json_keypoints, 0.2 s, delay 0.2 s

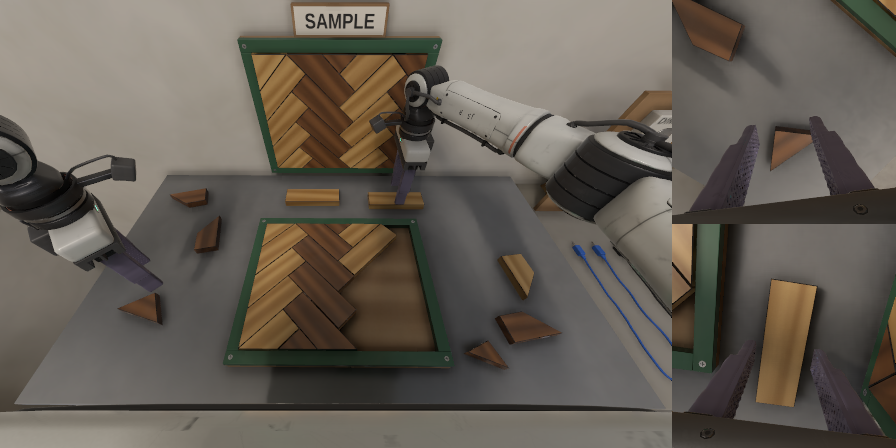R 618 -165 50, 0 0 -100, 100 0 0, 59. L 350 346 102, 0 0 -100, -71 -70 0, 55. Base. Head 0 52. Camera 145 0 499, 62 0 -78, 0 -100 0
{"right": {"points": [618.1, -165.4, 169.6, 578.1, -165.5, 49.7, 657.4, -165.4, 49.5]}, "left": {"points": [350.2, 345.8, 222.4, 323.6, 320.0, 102.3, 376.6, 372.4, 102.4]}, "base": [0.0, 0.0, 0.000], "head": [0.001, 0.900]}

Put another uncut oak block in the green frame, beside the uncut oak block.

{"right": {"points": [618.3, -165.3, 149.2, 578.2, -165.2, 29.3, 657.5, -165.5, 29.0]}, "left": {"points": [350.6, 345.7, 222.5, 323.9, 319.9, 102.5, 376.9, 372.3, 102.6]}, "base": [-0.1, 0.0, 0.000], "head": [-0.001, 0.899]}
